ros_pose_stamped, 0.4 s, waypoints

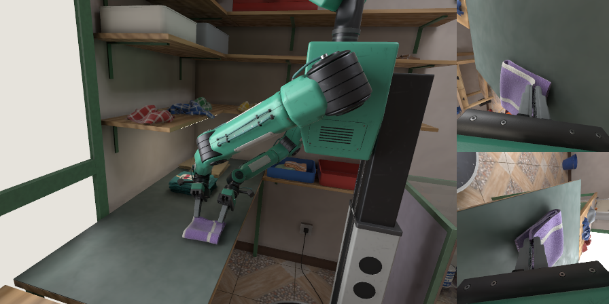R 408 2 828, 3 79 -61, -2 61 79, 5. L 512 8 834, -20 68 -70, 3 -71 -70, 4. Base. Camera 124 867 1387, 28 -92 -28, -95 -31 5
right_pose: {position: {x: 0.4077, y: 0.0016, z: 0.8276}, orientation: {x: -0.003, y: 0.897, z: 0.442, w: 0.018}}
right_gripper: {position: 0.0051}
left_pose: {position: {x: 0.5123, y: 0.0078, z: 0.8338}, orientation: {x: -0.922, y: -0.050, z: 0.086, w: 0.374}}
left_gripper: {position: 0.0037}
base: {forward: 0.0000, left: 0.0000, turn_left: 0.000}

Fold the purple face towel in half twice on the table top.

right_pose: {position: {x: 0.4075, y: -0.0015, z: 0.8258}, orientation: {x: -0.003, y: 0.896, z: 0.443, w: 0.019}}
right_gripper: {position: 0.0045}
left_pose: {position: {x: 0.5131, y: 0.0060, z: 0.8334}, orientation: {x: -0.922, y: -0.050, z: 0.086, w: 0.375}}
left_gripper: {position: 0.0047}
base: {forward: 0.0000, left: 0.0001, turn_left: -0.001}
